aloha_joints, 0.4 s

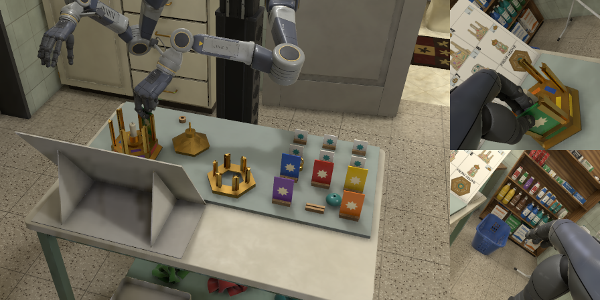R joints 96 32 -44 113 66 -79 -29, 421 -431 1003, 42 5 -90, 90 9 43, 96, tips 15 -12 123, 21 106 124, 4 106 125, -13 107 122, -28 104 102. L joints 15 76 -80 90 44 -70 49, 537 -61 970, 8 -5 -100, -89 46 -10, 0, tips 16 -42 123, 24 -53 125, 6 -52 125, -10 -42 56, -22 -42 51. Torso joints 569. Base. Camera 1598 583 1813, -73 -27 -63, -35 94 1
[0.259, 1.321, -1.405, 1.574, 0.775, -1.214, 0.855, 0.00, 0.016, -0.042, 0.123, 0.024, -0.053, 0.125, 0.006, -0.052, 0.125, -0.010, -0.042, 0.056, -0.022, -0.042, 0.051, 1.671, 0.558, -0.776, 1.968, 1.150, -1.385, -0.503, 1.00, 0.015, -0.012, 0.123, 0.021, 0.106, 0.124, 0.004, 0.106, 0.125, -0.013, 0.107, 0.122, -0.028, 0.104, 0.102, 0.569, 0.000, 0.000, 0.000]

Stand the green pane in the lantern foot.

[0.258, 1.314, -1.409, 1.570, 0.770, -1.208, 0.853, 0.00, 0.016, -0.040, 0.123, 0.024, -0.054, 0.125, 0.006, -0.054, 0.125, -0.010, -0.043, 0.056, -0.021, -0.041, 0.052, 1.671, 0.558, -0.776, 1.968, 1.150, -1.385, -0.503, 1.00, 0.015, -0.012, 0.123, 0.021, 0.106, 0.124, 0.004, 0.106, 0.125, -0.013, 0.107, 0.122, -0.028, 0.104, 0.102, 0.569, 0.000, 0.000, 0.000]
